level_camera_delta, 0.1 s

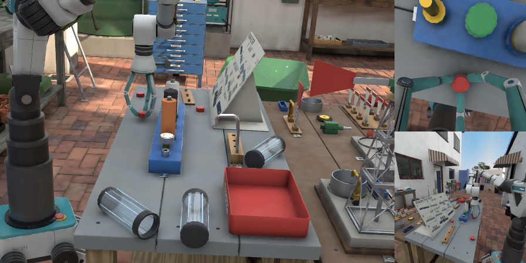R -156 548 1584, 0 100 0, -28 0 -96, 26, tips 0 -19 198, 17 10 199, -17 10 199. Base. Camera 574, 2 36 93, 100 -6 0

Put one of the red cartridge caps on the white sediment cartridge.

R500446499500500500485t500511497i484490494m515491495 B500500500
